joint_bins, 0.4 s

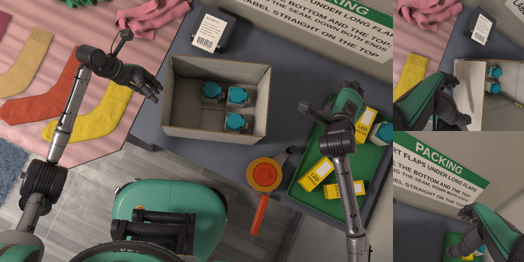R joints -4 65 4 109 32 -63 60, 493 -467 248, 23 2 -97, 80 -58 17, 79, tips 15 0 124, 21 93 125, 4 94 125, -12 94 121, -27 92 108. L joints 41 8 -23 64 56 -96 59, 492 11 175, -57 -73 -38, -53 -3 85, 80, tips 15 1 125, 21 -94 125, 4 -94 125, -13 -95 122, -27 -96 107. Torso joints 385. Base. Camera 269 -131 1199, 12 2 -99, 8 -100 -1

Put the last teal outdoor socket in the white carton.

130 110 132 104 103 119 161 209 128 128 128 128 128 128 128 128 128 128 128 128 128 128 128 128 128 128 128 128 128 128 213 128 128 128 128 128 128 128 128 128 128 128 128 128 128 128 128 128 128 128
